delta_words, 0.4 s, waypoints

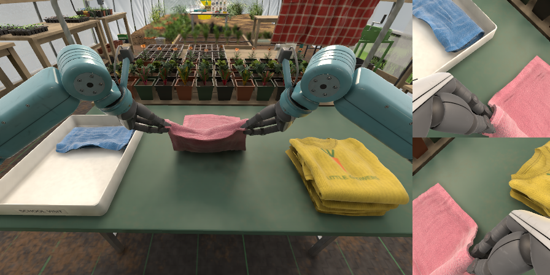R 112 285 377, -77 58 26, 64 70 31, 0, tips 15 38 125, 22 49 125, 7 48 125. L -115 284 384, 77 58 27, 64 -70 -31, 0, tips 17 -41 126, 23 -53 127, 6 -46 125. Base. Head 0 40. Camera 452, 0 64 77, 100 0 0

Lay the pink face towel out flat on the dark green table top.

R right 2 down 98 near 87 tipnear 16t504534483i496477488m498490494 L right 2 down 98 near 83 tipnear 16t503461481i495527487m499509495 B500500500
